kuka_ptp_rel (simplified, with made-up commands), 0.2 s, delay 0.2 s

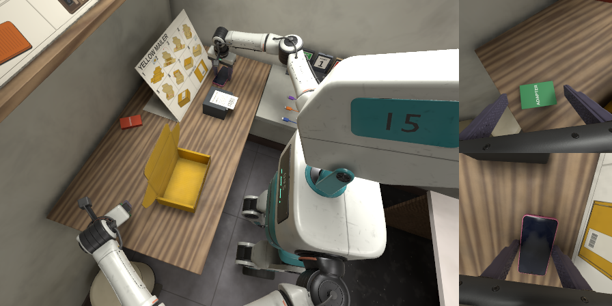R joints 107 74 -123 63 -90 78 -87, 416 -676 16, -6 -20 -98, 97 -25 -1, 70. L joints 88 31 -90 69 -90 60 2, 666 134 67, 36 -30 -88, -60 -80 3, 118. Torso joints 339. Base. Camera 309 239 874, 0 -47 -88, -98 -16 9

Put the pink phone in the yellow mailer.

R: PTP_REL {A1 -0.17, A2 -0.12, A3 -0.01, A4 -0.27, A5 0.17, A6 -0.11, A7 -0.16}
L: PTP_REL {A1 0.40, A2 -1.85, A3 -0.43, A4 -2.13, A5 -0.05, A6 1.65, A7 -0.08}
